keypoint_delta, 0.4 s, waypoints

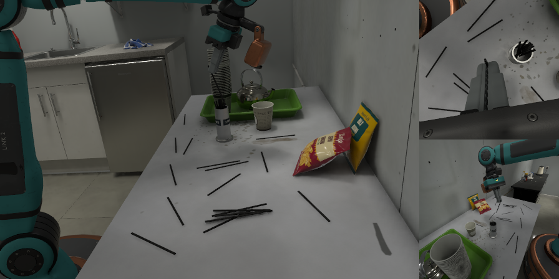R -10 187 972, -40 90 18, 48 3 88, 1. Camera 431, -4 38 92, 99 11 0

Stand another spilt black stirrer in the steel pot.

R504502509493495510489495502
